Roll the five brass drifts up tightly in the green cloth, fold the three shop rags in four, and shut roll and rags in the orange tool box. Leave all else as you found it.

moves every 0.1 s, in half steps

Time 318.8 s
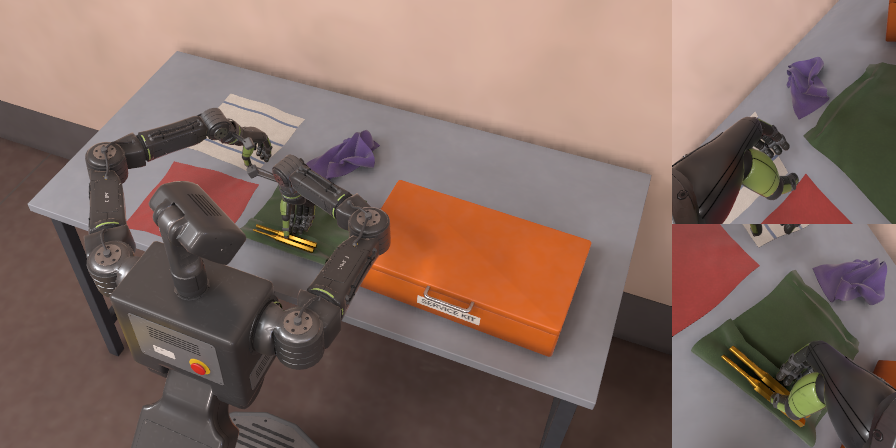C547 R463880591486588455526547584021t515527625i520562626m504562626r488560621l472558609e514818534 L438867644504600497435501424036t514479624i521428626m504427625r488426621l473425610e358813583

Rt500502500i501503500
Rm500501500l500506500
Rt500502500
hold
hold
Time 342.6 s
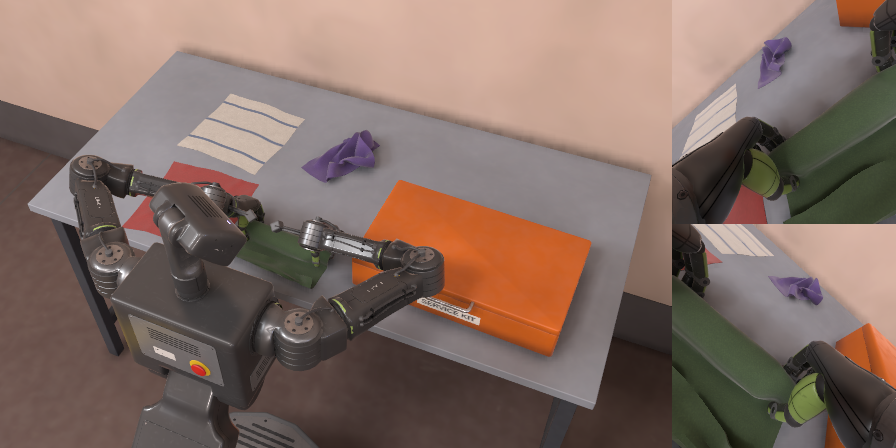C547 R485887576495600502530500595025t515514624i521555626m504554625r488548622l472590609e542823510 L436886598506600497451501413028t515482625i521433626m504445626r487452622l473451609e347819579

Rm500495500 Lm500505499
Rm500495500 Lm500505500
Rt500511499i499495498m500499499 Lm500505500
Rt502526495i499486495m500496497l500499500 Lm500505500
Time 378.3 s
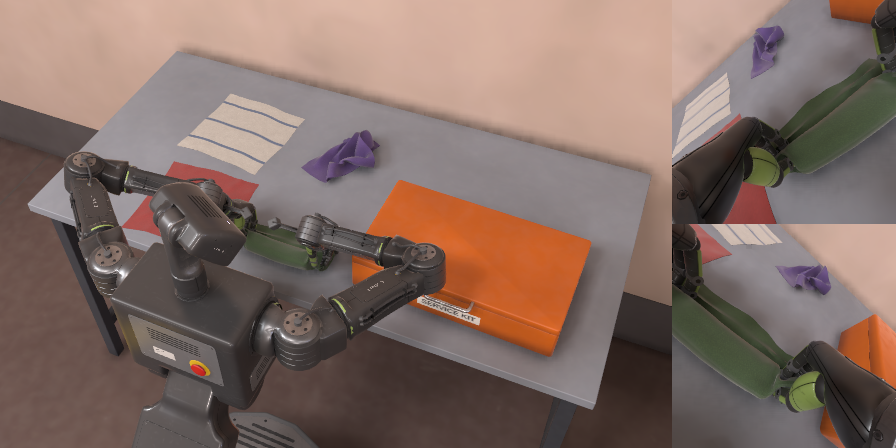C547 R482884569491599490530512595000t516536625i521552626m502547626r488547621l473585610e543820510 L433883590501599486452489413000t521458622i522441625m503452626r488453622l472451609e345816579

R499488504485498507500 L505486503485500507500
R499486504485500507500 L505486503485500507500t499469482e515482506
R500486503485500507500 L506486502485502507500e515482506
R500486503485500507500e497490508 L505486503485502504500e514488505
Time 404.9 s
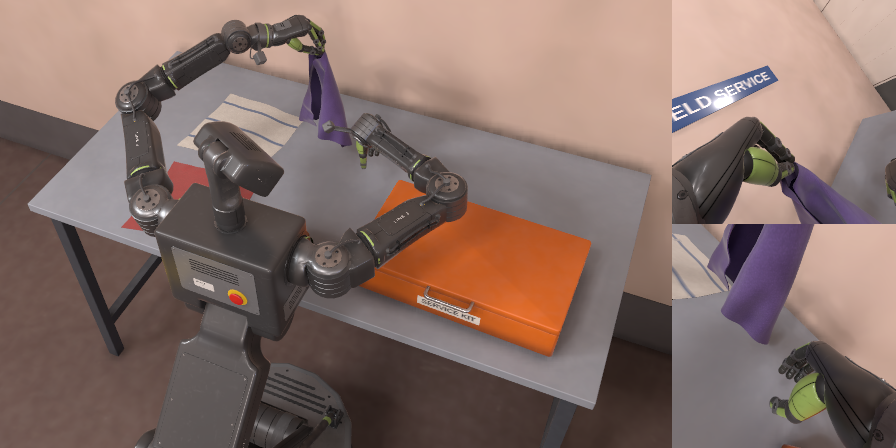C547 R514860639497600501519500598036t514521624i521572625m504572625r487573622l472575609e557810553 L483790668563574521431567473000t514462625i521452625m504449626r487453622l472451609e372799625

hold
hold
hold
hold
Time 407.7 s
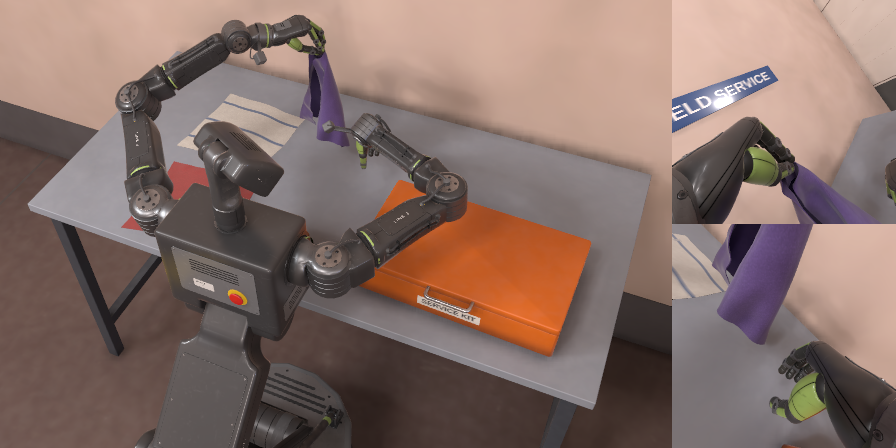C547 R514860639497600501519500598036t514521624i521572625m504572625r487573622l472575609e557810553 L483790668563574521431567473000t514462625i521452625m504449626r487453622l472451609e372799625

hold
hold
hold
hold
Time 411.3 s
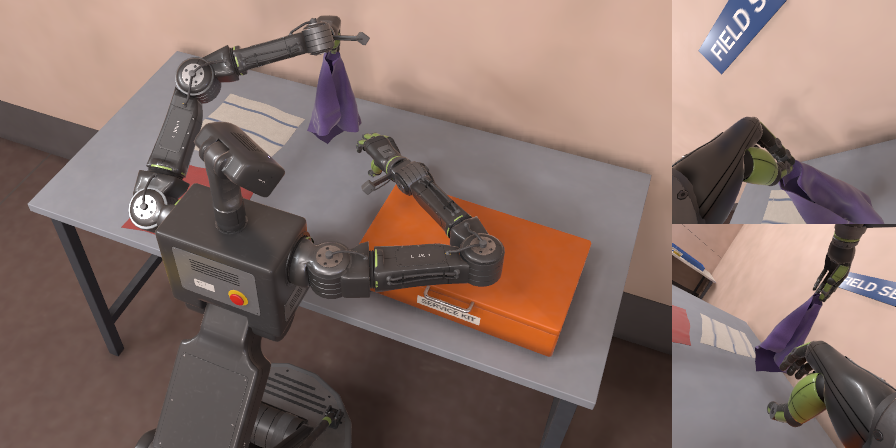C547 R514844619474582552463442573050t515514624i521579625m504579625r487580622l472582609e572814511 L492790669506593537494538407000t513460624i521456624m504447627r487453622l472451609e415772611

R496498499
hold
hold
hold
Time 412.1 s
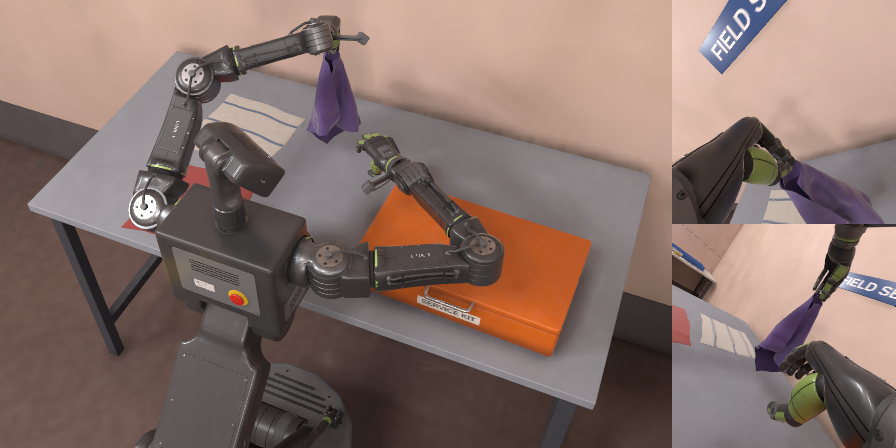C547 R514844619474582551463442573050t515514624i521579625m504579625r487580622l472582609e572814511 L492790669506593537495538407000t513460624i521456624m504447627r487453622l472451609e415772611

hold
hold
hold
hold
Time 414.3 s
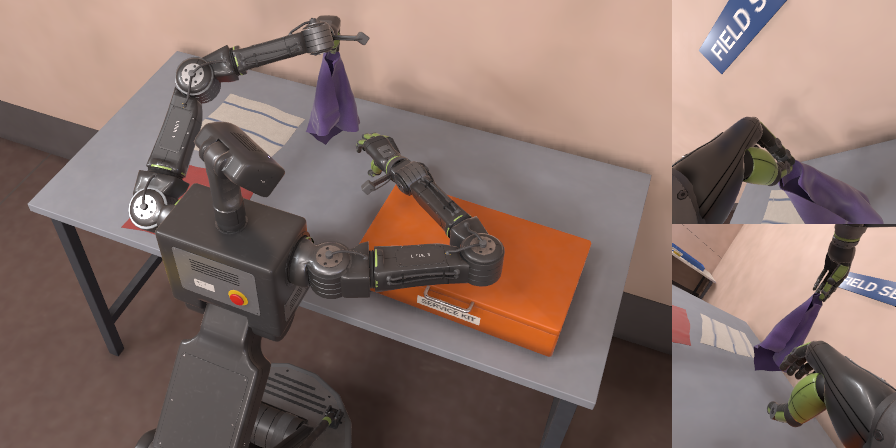C547 R514844619474582551463442573050t515514624i521579625m504579625r487580622l472582609e572814511 L492790669506593537495538407000t513460624i521456624m504447627r487453622l472451609e415772611

hold
hold
hold
hold
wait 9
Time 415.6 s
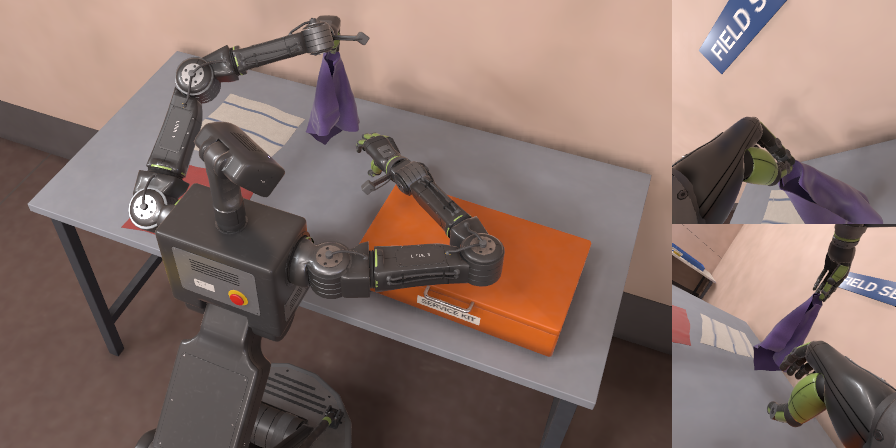C547 R514844619474582551463442573050t515514624i521579625m504579625r487580622l472582609e572814511 L492790669506593537495538407000t513460624i521456624m504446627r487453622l472451609e415772611

hold
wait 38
R500496507495504504500t500490500i500510500m500510500r500510500l501508500
R503494520487508508500
R508492530482514512500
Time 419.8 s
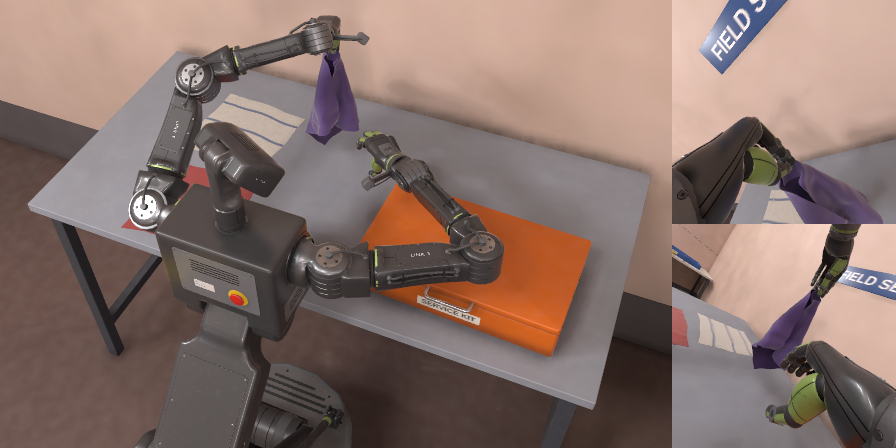C547 R515843621473583548467445576064t515507625i521587625m504587625r487587622l473589609e572814514 L492790669506593537495538408000t513460624i521456624m504446627r487453622l472451609e415772611

R514490539478518517500l500502499
R516492540476518517500
R516494540476518517500
R516494540476518517500
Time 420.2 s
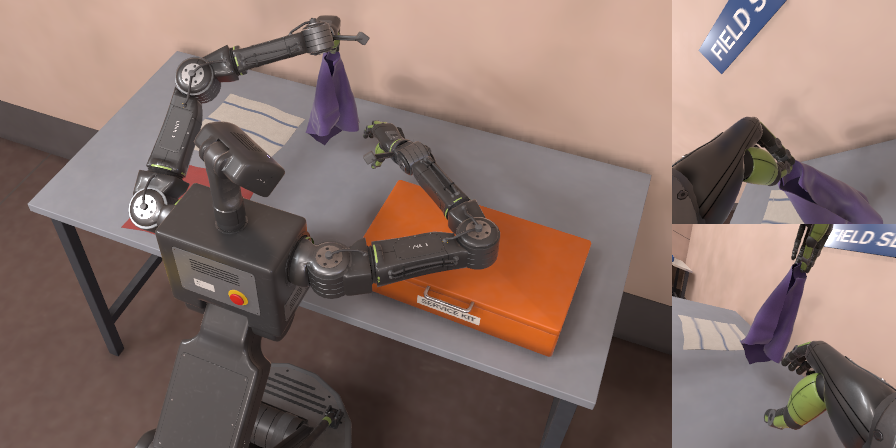C547 R518842629467587537484456588070t515504624i521589625m504589625r487590622l473588610e570812522 L492790669506593537495538407000t513460624i521456624m504446627r487453622l472451609e415772611

R516496540476518517500
R514496539477520518500l499504499
R515498538479520519500
R512498538482522519500
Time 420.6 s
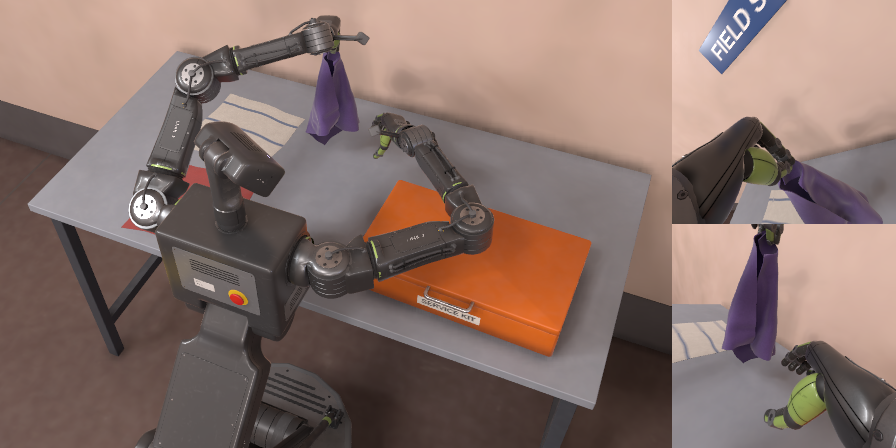C547 R522842638459587527503472596070t515504624i521589625m504589625r487590622l473590609e568810531 L492790669506593537495538407000t513460624i521456624m504446627r487453622l472451609e415772611

R508502540485524521500e486492537
R503504541489524522500e486490534
R499504543489524522500e485496536
R494506543488524521500
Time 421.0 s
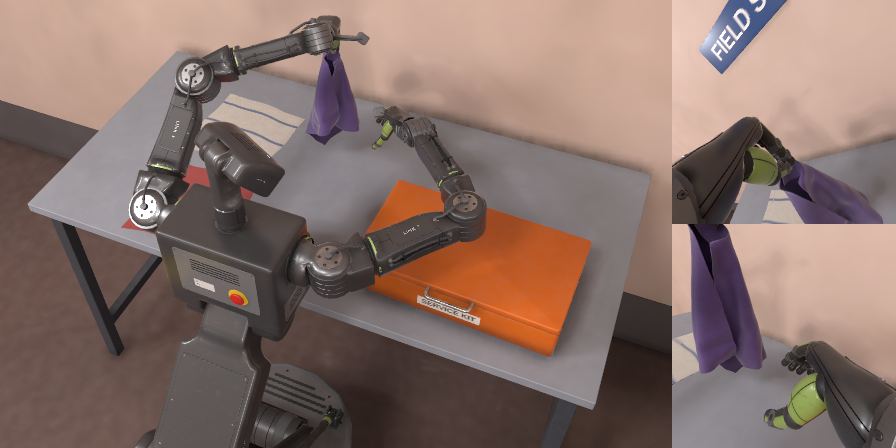C547 R523843647449582526523484596070t515504624i521589625m504589625r487590622l472591608e565809539 L492790669506593537495538407000t513460624i521456624m504446627r487453622l472451609e415772611

R492510543488524521500
R490510539491522520500
R489506534493518517500
R491504523494514513500
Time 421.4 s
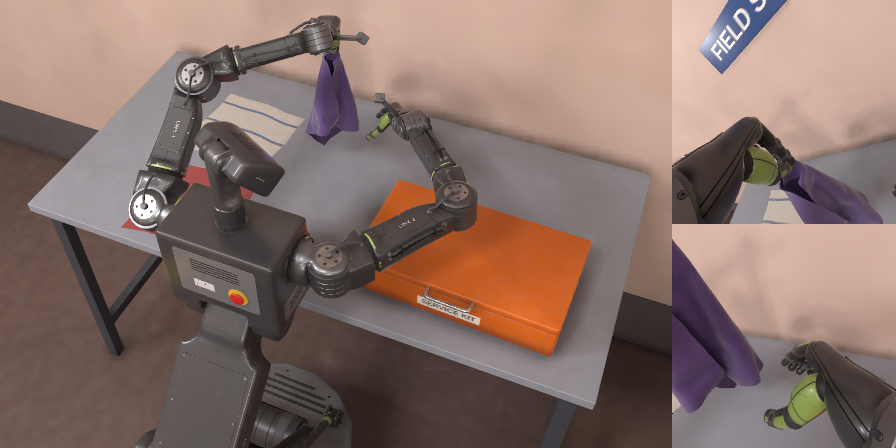C547 R521845656442576529540496592070t515504624i521589625m504589625r487590622l472592608e561809546 L492790669506593537495538407000t513460624i521456624m504446627r487453622l472451609e414772611

R493504517494510508500
R494502508498506503500
hold
hold
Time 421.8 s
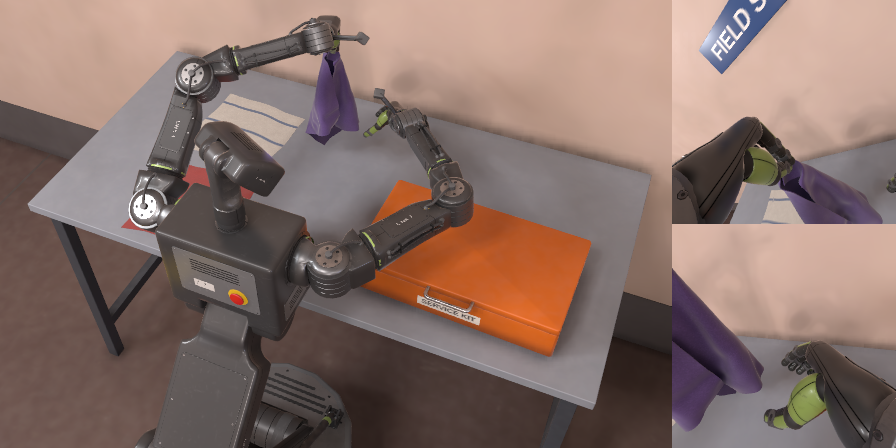C547 R521846658440574530544500590070t515504624i521589625m504589625r487590622l472592608e560810549 L492790669506593537495538407000t513460624i521456624m504446627r487453622l472451609e415772611

R498496499500500500500
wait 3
R497498498
hold
hold
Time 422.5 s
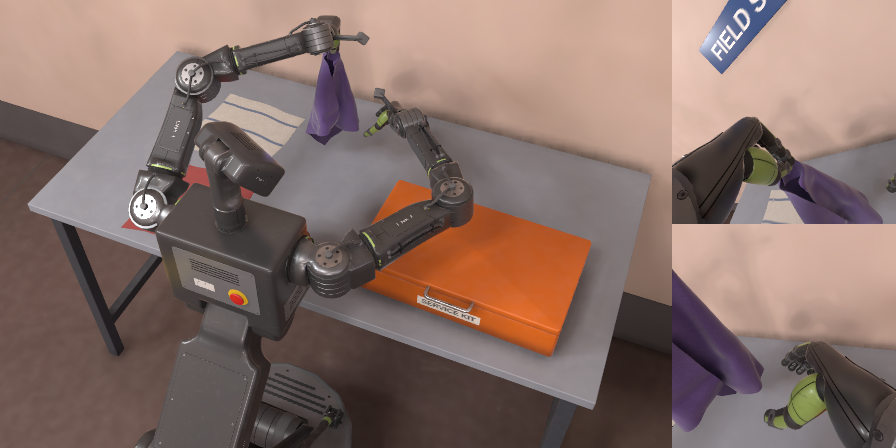C547 R521846658440574529544500590070t515504624i521589625m504589625r487590622l472592608e560810549 L492790669506593537495538407000t513460624i521456624m504446627r487453622l472451609e415772611

hold
hold
hold
hold
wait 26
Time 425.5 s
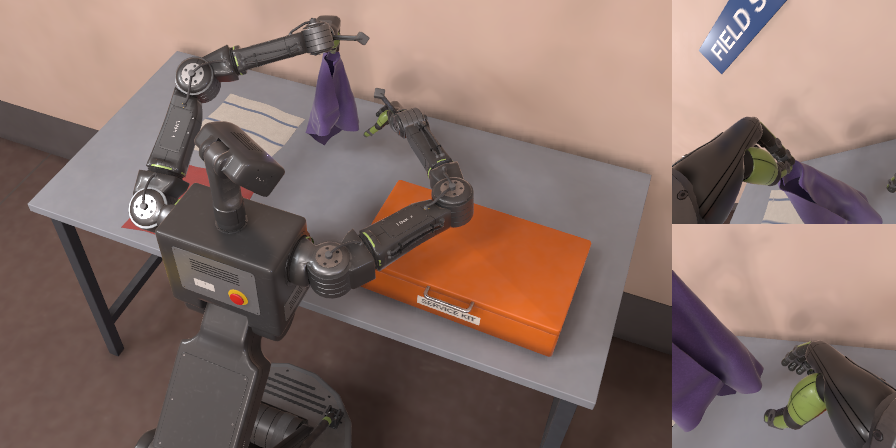C547 R521846658440574529544500590070t515504624i521589625m504589625r487590622l472592608e560810549 L492790669506593537495538407000t512460624i521456624m504446627r487453622l472451609e415772611

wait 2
R492500501t500505500i500495500m500495500r500496500l500495501
R484504506
R476510510t500505500i500495500m500495500r500496500l500495500
R469512513t500501500i500499500m500499500r500495500l500497500
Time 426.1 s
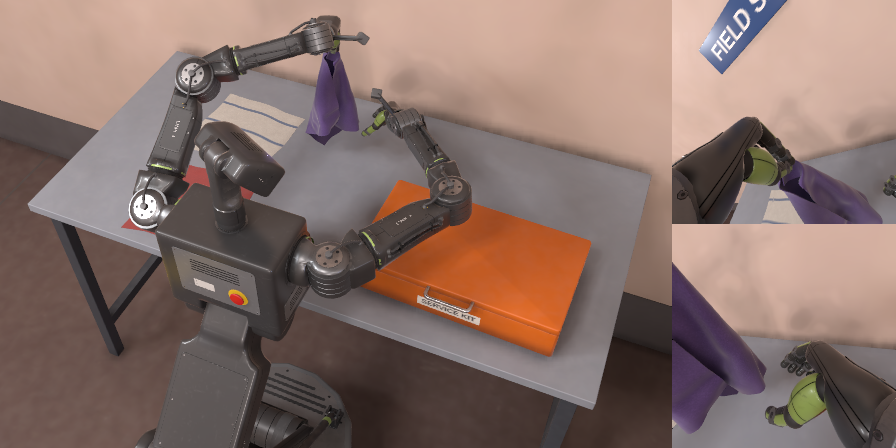C547 R518847660440574529544500590061t515509624i521584625m504584625r487586622l472586609e559810550 L492790669506593537495538408000t512460624i521456624m504446627r487453622l472451609e415772611

R468512511t500510500i500494500m500497500e485498521
R468510511t500503500i500498500m500498500e484498523
R469510513t500512499i500494499m500496499e484504523
R468512514t500498500i500501500m500499500e483504520
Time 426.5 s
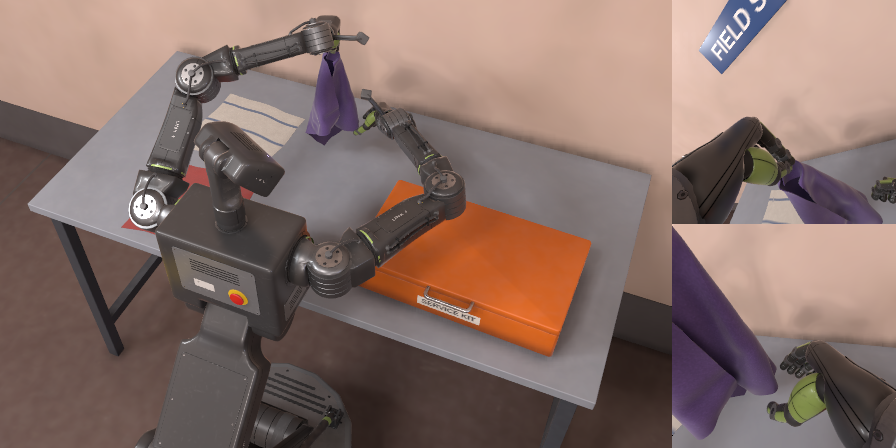C547 R512850663440574529544500590051t515515624i521580625m504582625r487582622l472584609e556810555 L492790669506593537495538407000t512459624i521456624m504446627r487453622l472451609e415772611

R469512513
R469510513
R473510510t500497500
R476508510
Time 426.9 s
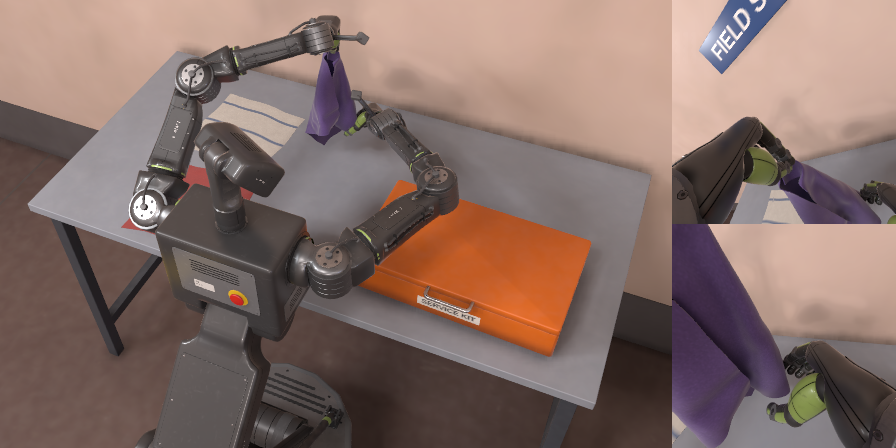C547 R506853666440574529544500590054t515513624i521581625m504582625r487582622l472584609e552811559 L492790669506593537495538407000t512459624i521456624m504446627r487453622l472451609e415772611

R481506506
R488504504
R494502501
hold
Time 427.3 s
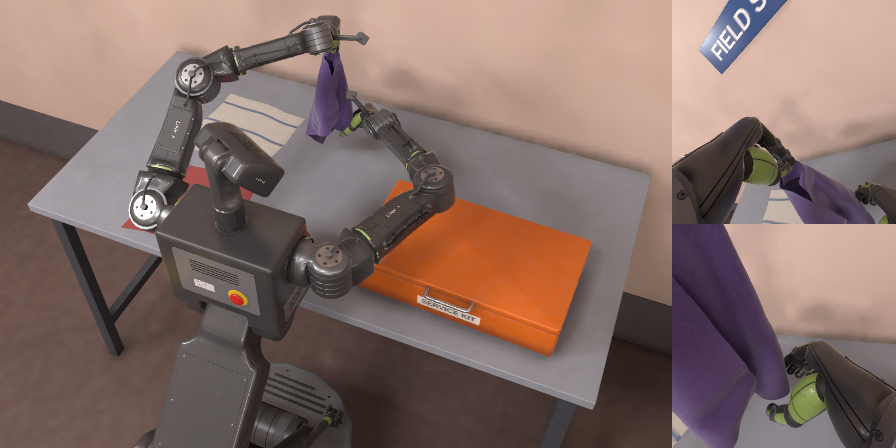C547 R503855667440574529544500590055t515512624i521581625m504582625r487582622l472584609e551811561 L492790669506593537495538407000t512459624i521456624m504446627r487453622l472451609e415772611

R497498498
hold
hold
hold
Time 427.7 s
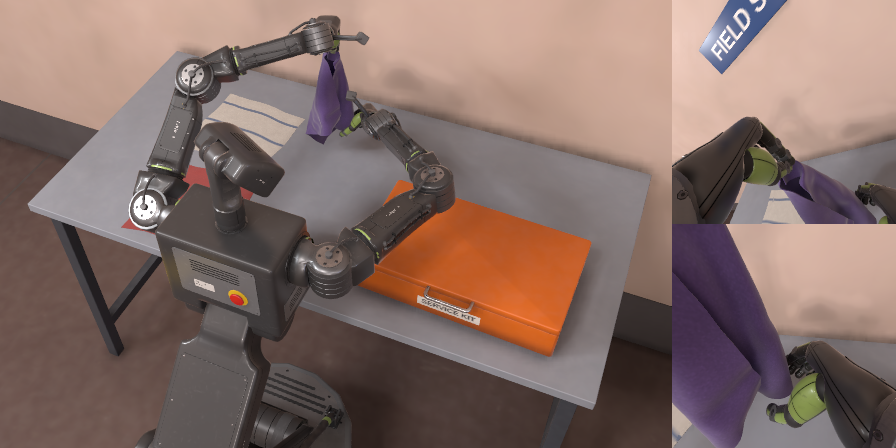C547 R503855667440574529544500590055t515512624i521581625m504582625r487582622l472584609e551811561 L492790669506593537495538407000t512459624i521456624m504446627r487453622l472451609e415772611

hold
Rt500505500i500495500m500495500r500495500l500496500
hold
Rt500505500i500495500m500495500r500495500l500496500
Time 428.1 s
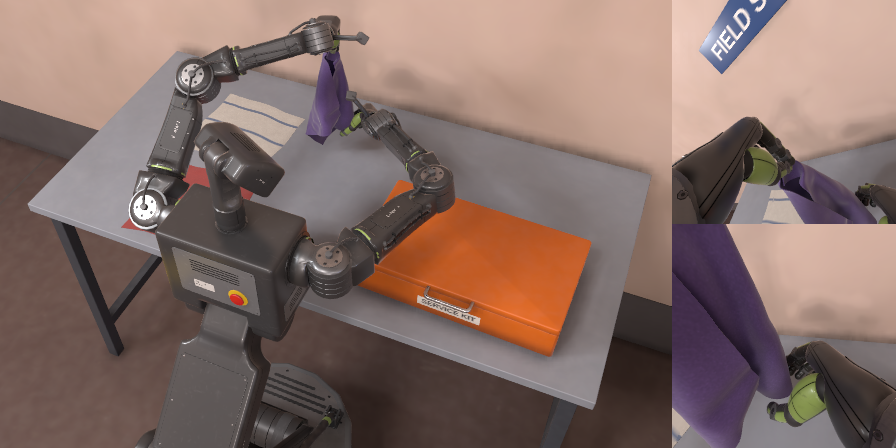C547 R503855667440574529544500590048t515515624i521578625m504578625r487579622l472581609e550811561 L492790669506593537495538407000t512459624i521456624m504446627r487453622l472451609e415772611

Rt500504500i500495500m500495500r500495500l500496500
Rt500504500i500495500m500495500r500494500l500496500
Rt500504500i500495500m500495500r500494500l500496500
Rt500504500i500495500m500495500r500494500l500496500
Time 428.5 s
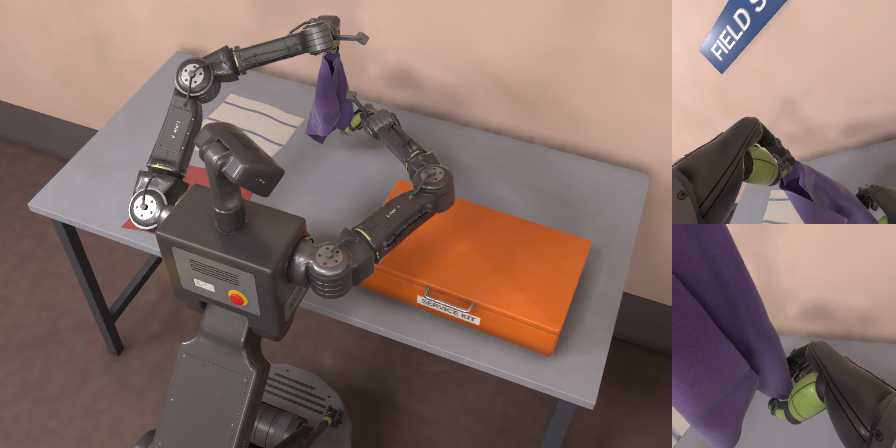C547 R503855667440574529544500590037t515520624i521572625m504572625r487572622l472576609e551811561 L492790669506593537495538407000t512459624i521456624m504446627r487453622l472451609e415772611

Rt500504500i500495500m500495500r500494500l500496500
Rt500504500i500495500m500495500r500494500l500496500
Rt500504500i500495500m500495500r500494500l500495500
Rt500505500i500495500m500495500r500494500l500495500
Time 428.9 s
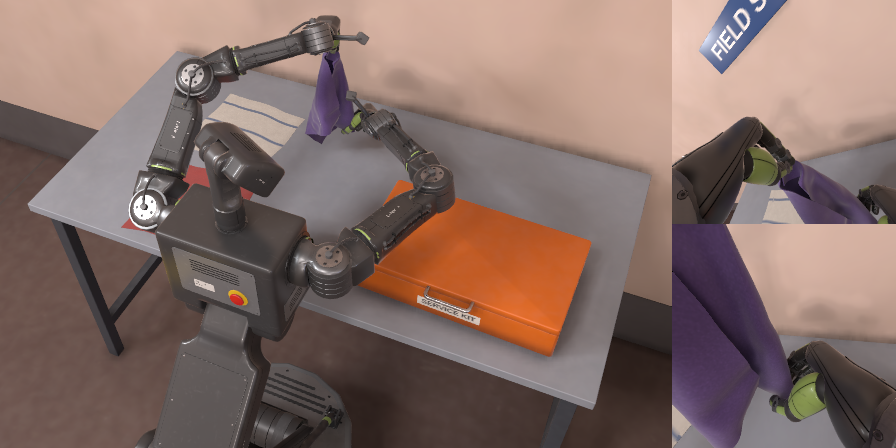C547 R503855667440574529544500590027t515524624i521566625m504566625r487565622l472571609e551811561 L492790669506593537495538407000t512459624i521456624m504446627r487453622l472451609e415772611

Rt500505500i500495500m500495500r500494500l500495500
Rt500505500i500495500m500495500r500494500l500494500
Rt499505500i500495500m500495500r500494500l500494500
Rt499505500i500495500m500495500r500494500l500494500
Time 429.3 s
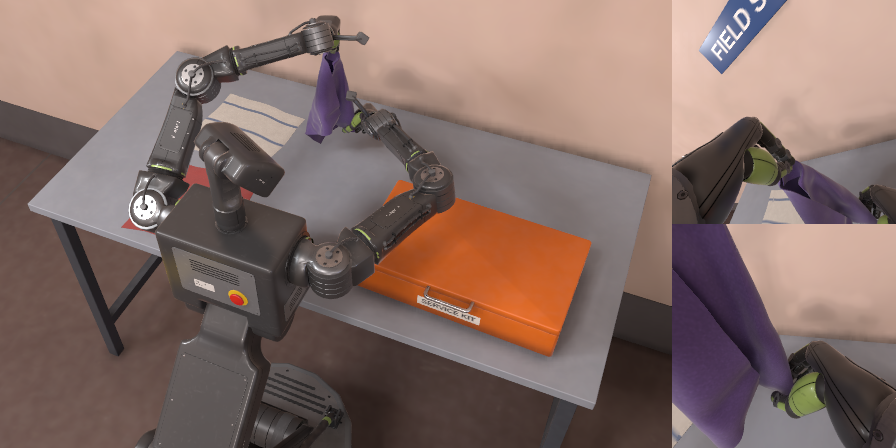C547 R503855667440574529544500590016t516529625i521561626m504560625r487558622l472565609e551811561 L492790669506593537495538407000t512459624i521456624m504446627r487453622l472451609e415772611

Rt500505500i500494500m500495500r500494499l500494500
Rt500505500i500494500m500494500r500494499l501494500
Rt500505500i500494500m500494500r500494500l501494500
Rt500505500i500494500m500494500l500494500
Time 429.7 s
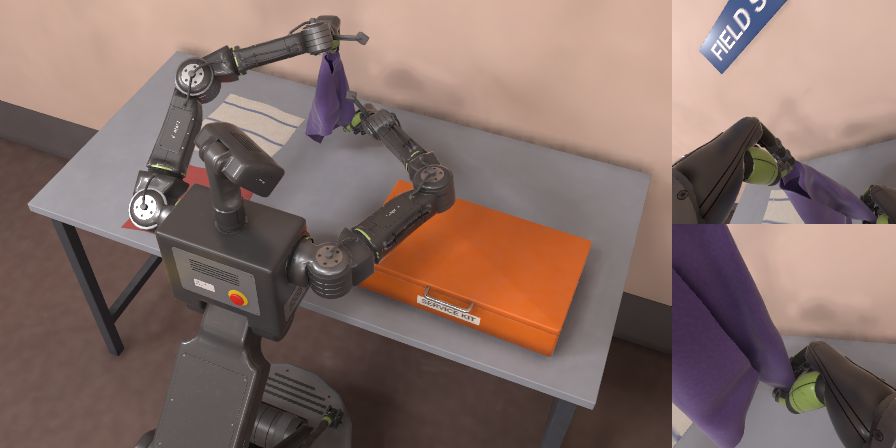C547 R503855667440574529544500590004t515535625i521554626m504554626r487551621l472557610e551811561 L492790669506593537495538407000t512459624i521456624m504446627r487453622l472451609e415772611

Rt500506500i500494499m500494500r500497500l500494500
Rt500507499i500494498l500494500
Rt500509498i500494498m500496498
Rt502519494i499489496m501493496
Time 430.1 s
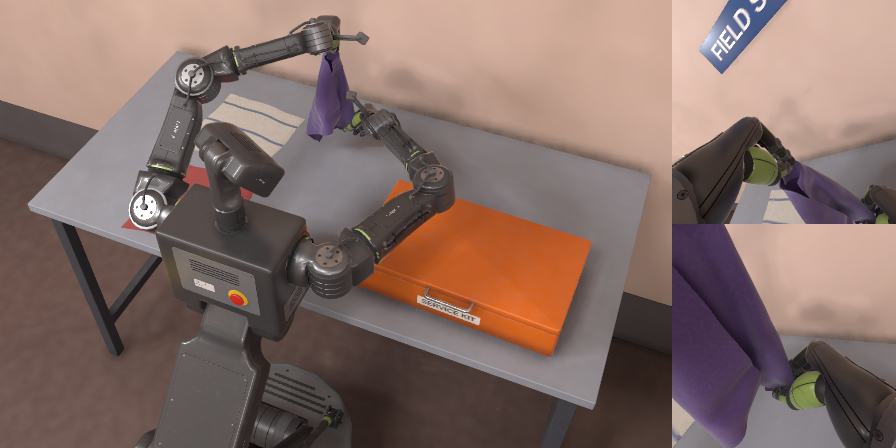C547 R503855667440574529544500590001t515536626i521552626m503551627r487547622l472549610e551811561 L492790669506593537495538407000t512459624i521456624m504446627r487453622l472451609e415772611

Rt503528488i498484493m501490494
Rt503531486i497482492m502489494
hold
hold
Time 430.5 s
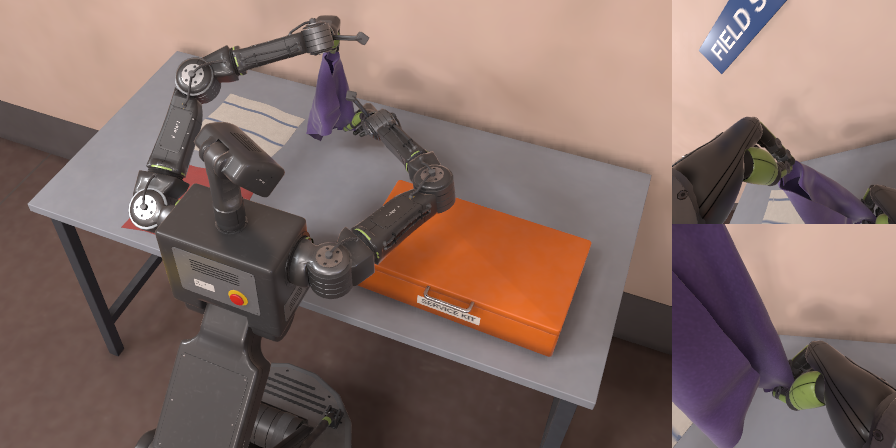C547 R503855667440574529544500590000t516536625i524551626m506552627r487547622l472549610e551811561 L492790669506593537495538407000t512459624i521456624m504446627r487453622l472451609e415772611

Rm499488494
hold
hold
Rt503530487
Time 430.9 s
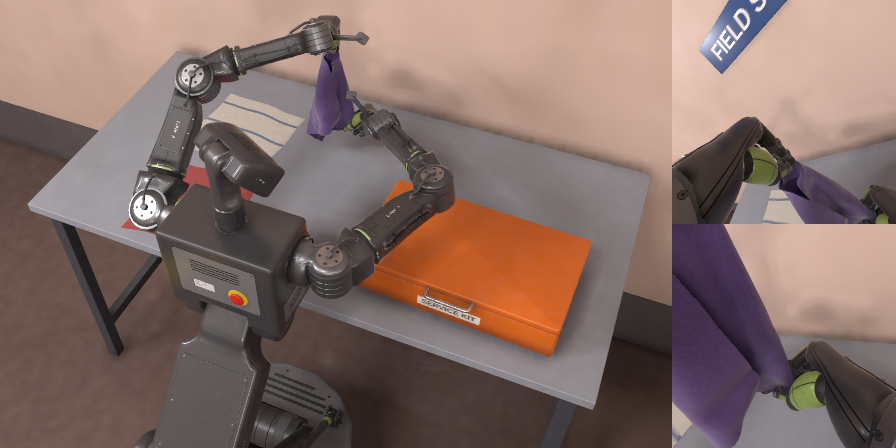C547 R503855667440574529544500590000t515537625i524550626m503552627r487547622l472549610e551811561 L492790669506593537495538407000t512459624i521456624m504446627r487453622l472451609e415772611

hold
hold
Rt504531487
hold
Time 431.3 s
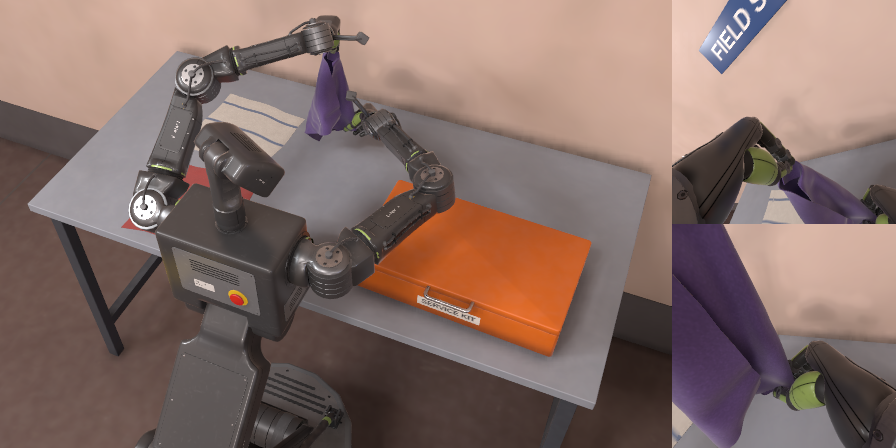C547 R503855667440574529544500590000t515537625i524550626m503552627r487547622l472549610e551811561 L492790669506593537495538407000t512459624i521456624m504446627r487453622l472451609e415772611

hold
hold
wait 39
R507490497501500496500 L485500504500506500500e484496506
R518482495501500488500 L470502511500512500500
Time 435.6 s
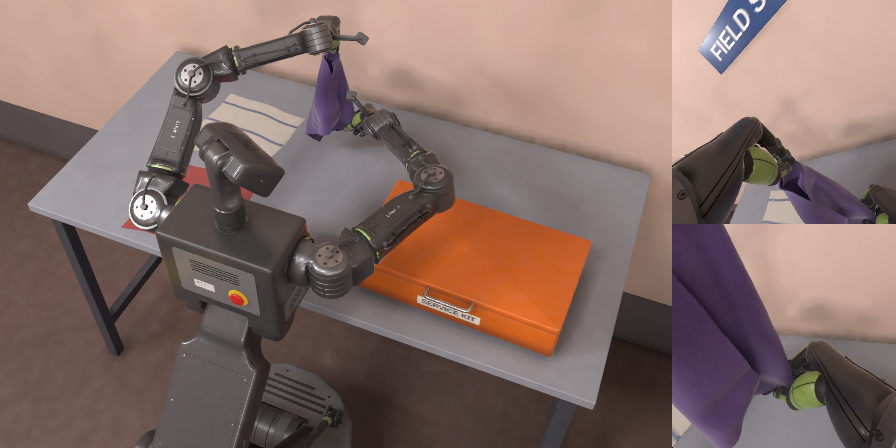C547 R504854667441575529544500590000t515537625i524550626m503552628r487547622l472549610e551811561 L492790670506593537493537408000t512459624i521456624m504446627r487453622l472451609e413772611

R529472494501498481500 L453504521500520500500
R533464494502498477500 L446510525497526500500
R537460496503498475500 L443512526497528500500
R534458497502498472500e497462493 L448514522498528499500
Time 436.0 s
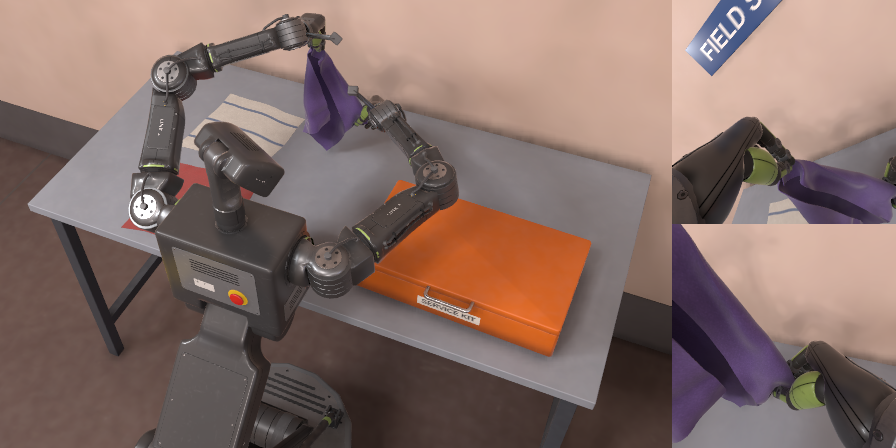C547 R512848666453583530542492590000t515537625i524550626m503552628r487547622l472549610e552806558 L481792675512593535477537410000t512459624i521456624m504446627r487453622l472451609e397775617

R530456499501498474500 L453514521498528499500
R522454501503498475500 L457516519498528499500
R518456503502500477500 L461518517498528499500
R514454505502502477500 L467520516498524499500
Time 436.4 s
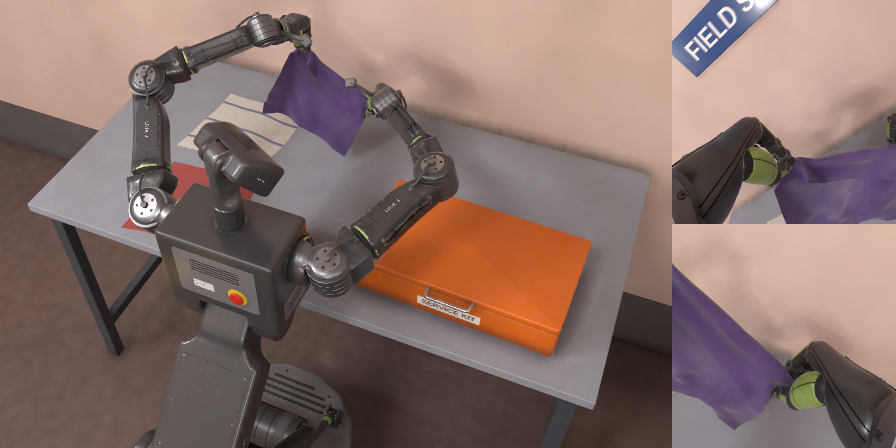C547 R518839667469590531539483590000t515537625i524550626m503552628r487547622l472549610e550798558 L473796679519593531459536416000t513459624i521456624m504446627r487453622l472451609e383782620

R511450505503502478500 L471522514500522500500e462522505
R510448507502502480500 L472524512499522502500
R510448507502504480500 L472524512497522500500
R510446507502504480500 L475528512498522499500
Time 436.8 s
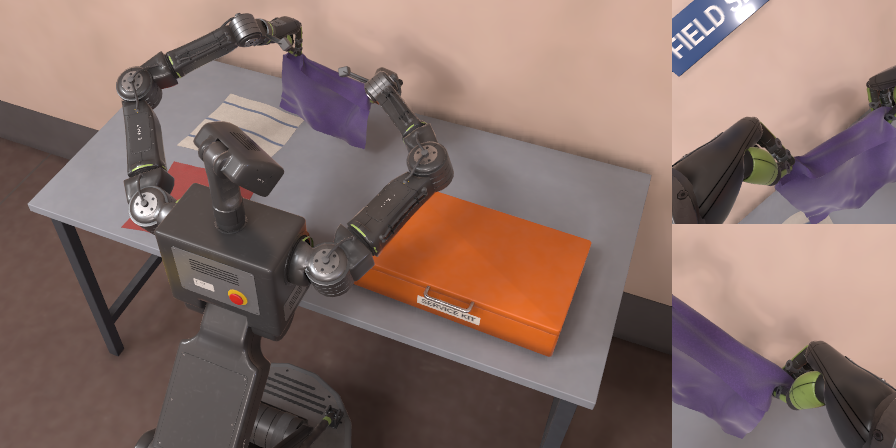C547 R521829669484593533537475589000t515537625i524550626m503552628r487547622l472549610e547792559 L467802682524594526445535424000t513459624i521456624m504446627r487453622l472451609e375787621

R507446507502502480500e474468509 L478530511498520499500
R506444509504502481500e474468509 L481530509498520499500
R504448508503504482500 L485528507498518499500
R504454505502502487500 L490526503500516500500
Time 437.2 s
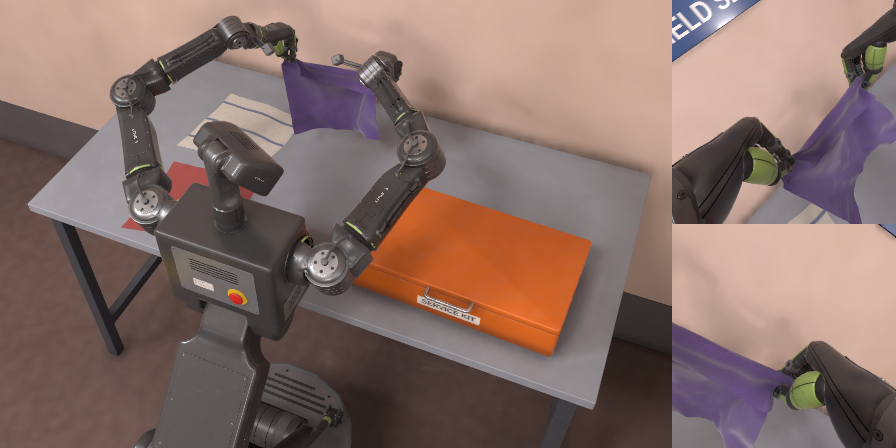C547 R523817671499594534535468588000t515537625i524550626m503552628r487547622l472549610e541785561 L463809685528594521435535433000t513459624i521456624m504446627r487453622l472451609e370794622

R502466504502502490500 L494520501500512500500
R504474501501502491500 L496512499500508500500
R501486498
L500498497500502500500
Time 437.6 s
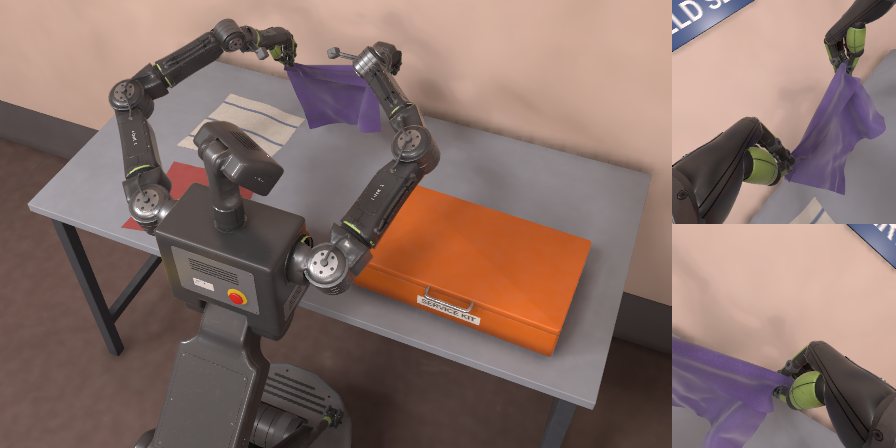C547 R524812672505594535534466588000t515537625i524550626m502552628r487547622l472549610e539783562 L461812685529594519430535437000t512459624i521456624m504446627r487453622l472451609e368797623

hold
hold
hold
hold
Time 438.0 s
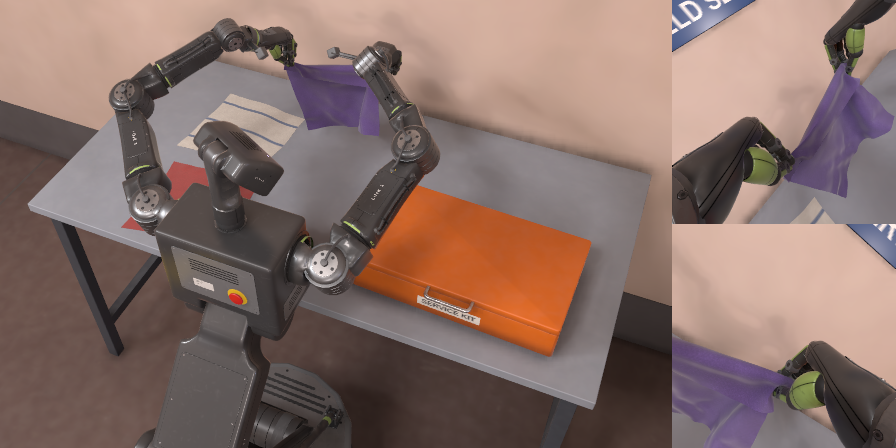C547 R524812672505594535534466588000t515537625i524550626m502552628r487547622l472549610e539783562 L462812685529594519430534437000t512459624i521456624m504446627r487453622l472451609e368797623

hold
hold
R502496497
R505496496 L503498495
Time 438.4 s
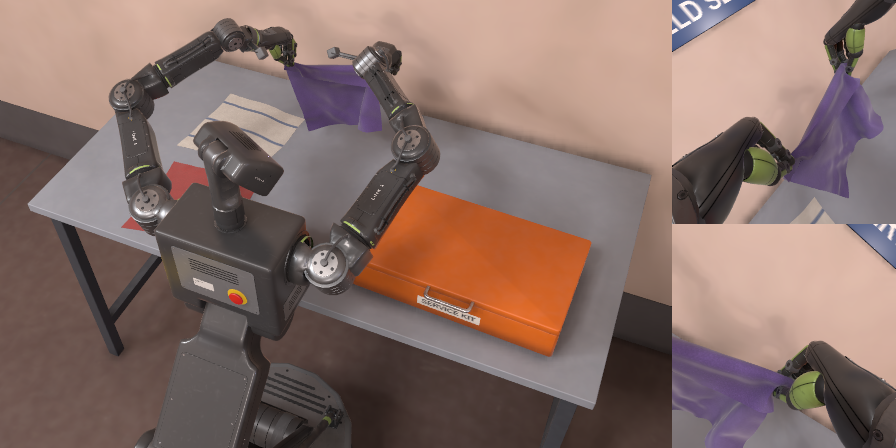C547 R524812672505594535534466588000t515537625i524550626m502552628r487547622l472549610e539783562 L462812685529594519430534437000t512459624i521456624m504446627r487453622l472451609e368797623

L505498496
hold
R501498496
hold
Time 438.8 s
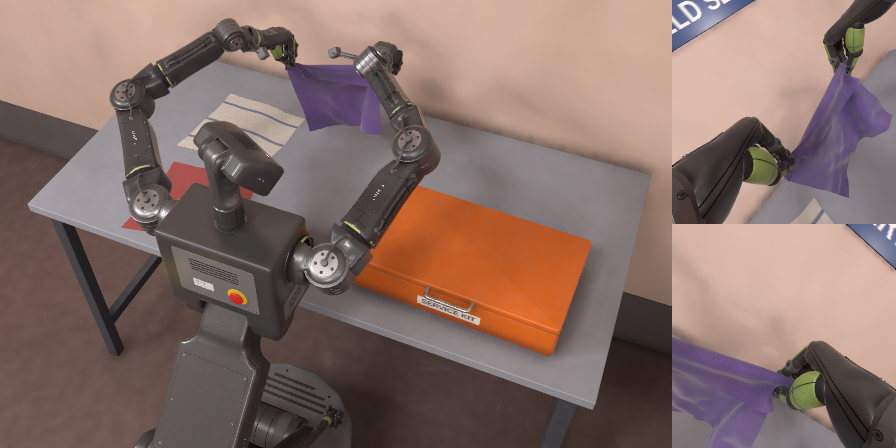C547 R524812672505594535534466588000t515537625i524550626m502552628r487547622l472549610e539783561 L462812685529594519430534437000t512459624i521456624m504446627r487453622l472451609e369797623

hold
hold
hold
hold
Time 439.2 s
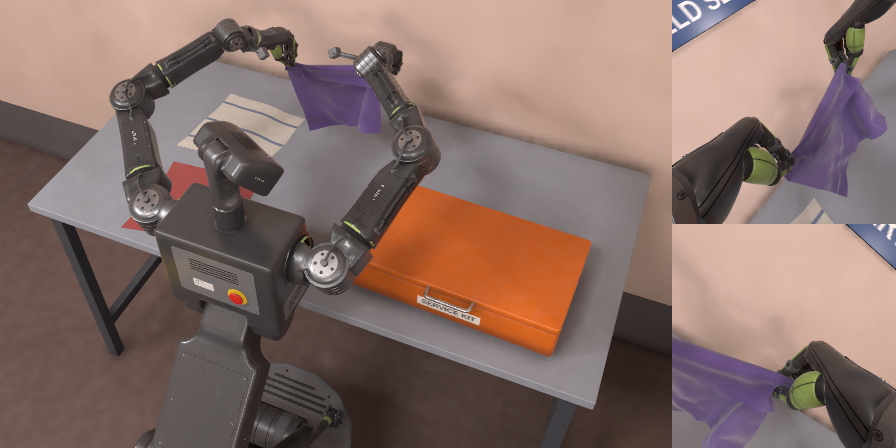C547 R524812672505594535534466588000t515537625i524550626m502552628r487547622l472549610e539783561 L462812685529594519430534437000t512459624i521456624m504446627r487453622l472451609e369797623

hold
hold
hold
hold
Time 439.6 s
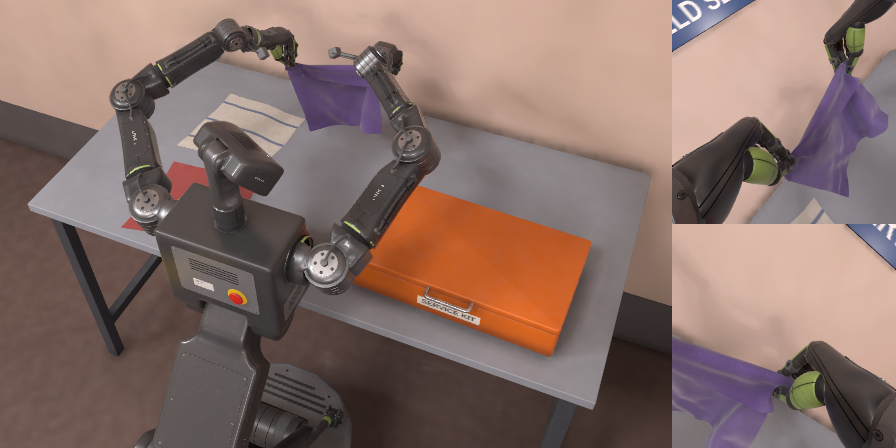C547 R524812672505594535534466588000t515537625i524550626m502552628r487547622l472549610e539783561 L462812685529594519430534437000t512459624i521456624m504446627r487453622l472451609e369797623

hold
hold
hold
hold
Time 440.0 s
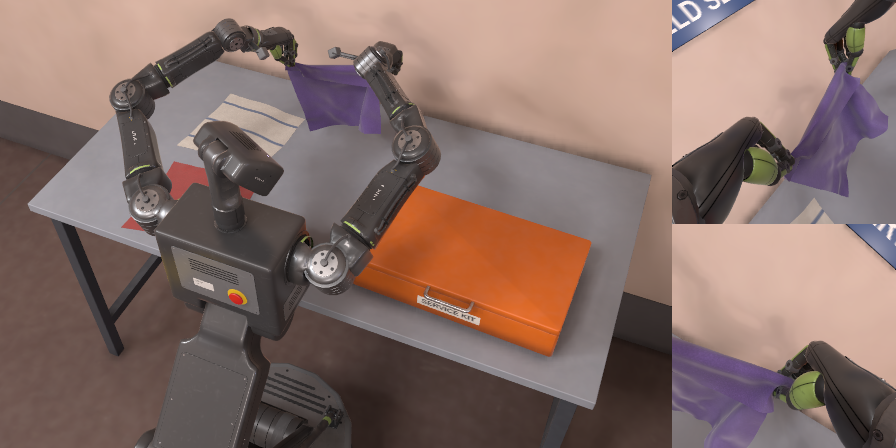C547 R524812672505594535534466588000t515537625i524550626m502552628r487547622l472549610e539783561 L462812685529594519430534437000t512459624i521456624m504446627r487453622l472451609e369797623

hold
hold
hold
hold
hold
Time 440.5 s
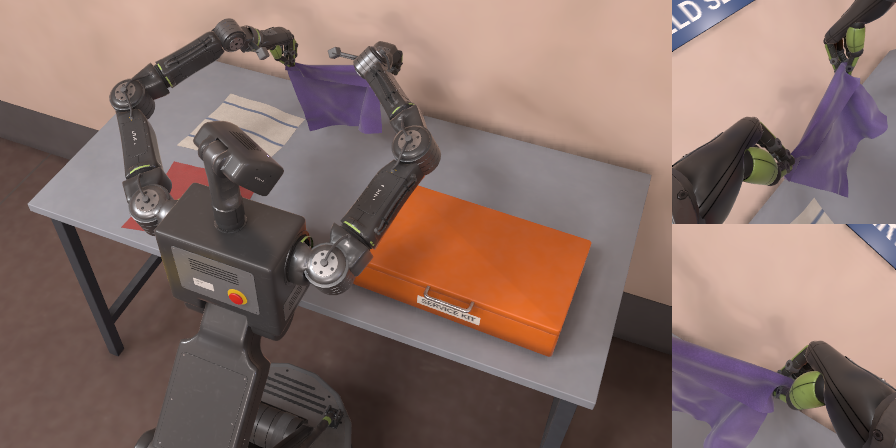C547 R524812672505594535534466588000t515537625i524550626m502552628r487547622l472549610e539783561 L462812685529594519430534437000t512459624i521456624m504446627r487453622l472451609e369797623

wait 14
R501500498 L501500496
R504510505 L504510501500500503500
R505524513498500499500 L507522505501498508500
R506540519495500497500 L510536507505498513500
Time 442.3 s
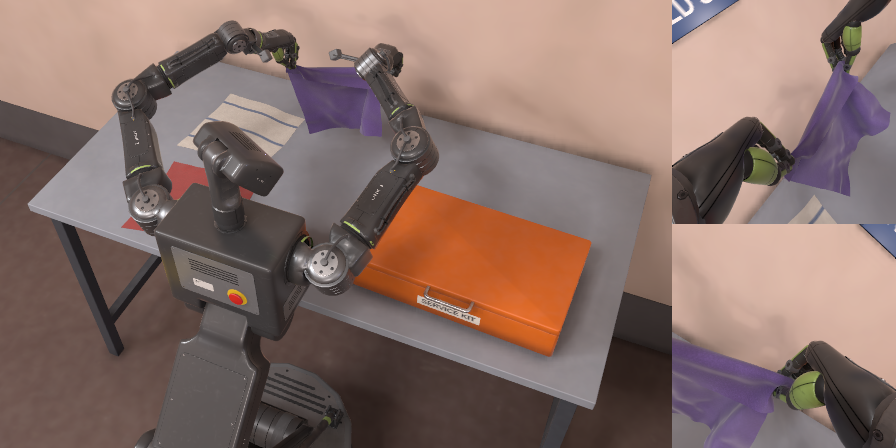C547 R525816674505594534534467588000t515537625i524550626m502552628r487547622l472549610e539785563 L463816686525595520429532437000t512459624i521456624m504446627r487453622l472451609e370797624

R506546519495502497500 L510544502507498515500
R503546510494502498500e487518518 L508544499505498513500
R500540497496502499500e494512513 L501538491504498512500
R492532480496500499500e507506497 L493534475499498509500
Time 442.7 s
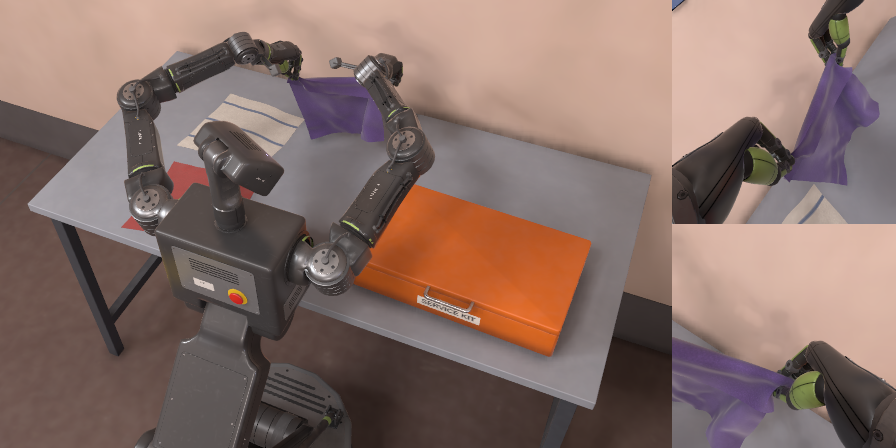C547 R525826676507595529535470589000t515537625i524550626m502552628r487547622l472549610e537788566 L464826686516596523427527437000t512459624i521456624m504446627r487453622l472451609e372799624

R488528462494500501500e516500487 L485528462497500505500
R481526450493500503500e522494479 L480526452495500504500e470500491
R479526443493500503500 L478526445493500503500
R481528447493500503500 L480526449493500503500
